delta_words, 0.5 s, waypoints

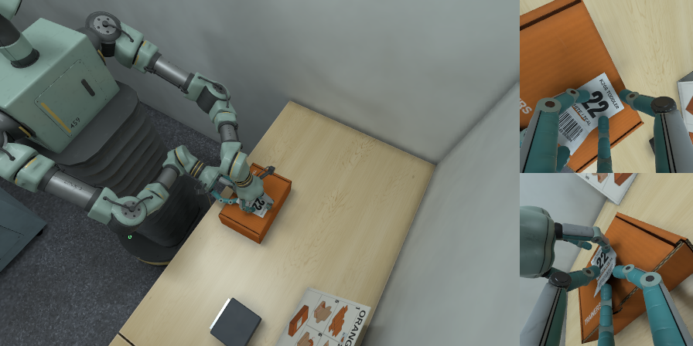R -116 997 439, 82 37 -43, -33 93 17, 24, tips 0 -19 147, 16 10 147, -20 11 148. L -36 998 403, 30 94 -16, 83 -34 -44, 49, tips 0 30 146, 28 -20 147, -25 -20 146. Base. Camera 1111, -3 88 47, 100 4 0

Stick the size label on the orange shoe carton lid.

R left 67 up 22 away 39 tipaway 0 close 2t500500500i500499500m503498498 L down 8 away 1 tipaway 0 open 4t500500500i501502502m495500502 B500500500
